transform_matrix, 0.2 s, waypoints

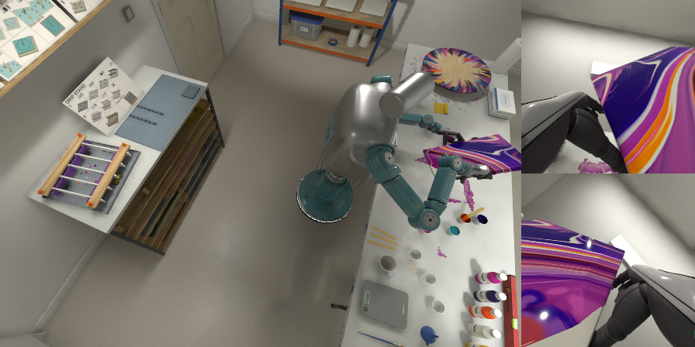R 555 -164 338, 53 -9 -84, 84 14 52, 62, tips 15 -8 123, 16 96 126, 6 43 74. L 604 145 159, 41 -81 -43, -85 -17 -50, 74, tips 15 15 120, 16 -104 124, 6 -43 74. Base. Camera -312 -871 1430, -12 43 -89, 98 22 -3
right matrix: -0.075 0.844 0.531 0.555 0.986 0.142 -0.087 -0.164 -0.148 0.517 -0.843 0.338; gripper: 0.062; thumb: 0.015 -0.008 0.123; index: 0.016 0.096 0.126; middle: 0.006 0.043 0.074
left matrix: -0.332 -0.850 0.408 0.604 -0.567 -0.166 -0.807 0.145 0.754 -0.499 -0.427 0.159; gripper: 0.074; thumb: 0.015 0.015 0.120; index: 0.016 -0.104 0.124; middle: 0.006 -0.043 0.074
base: 0.000 0.000 0.000

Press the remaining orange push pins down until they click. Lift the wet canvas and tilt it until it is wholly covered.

right matrix: -0.080 0.853 0.516 0.554 0.986 0.145 -0.086 -0.159 -0.149 0.502 -0.852 0.336; thumb: 0.020 -0.008 0.123; index: 0.019 0.097 0.126
left matrix: -0.337 -0.854 0.397 0.604 -0.569 -0.152 -0.808 0.139 0.750 -0.498 -0.435 0.164; gripper: 0.078; thumb: 0.018 0.018 0.119; index: 0.021 -0.112 0.122
